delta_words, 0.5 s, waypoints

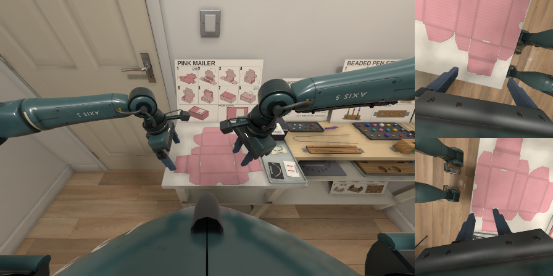R 104 351 261, -15 99 5, -40 -11 91, 40. L -117 390 304, 21 98 0, 3 -1 -100, 110. Base. Head 0 46. Camera 476, 0 72 70, 100 0 0

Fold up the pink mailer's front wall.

R right 24 down 28 near 17 tipnear 1 cw 24 tipleft 3 L right 0 B500500500
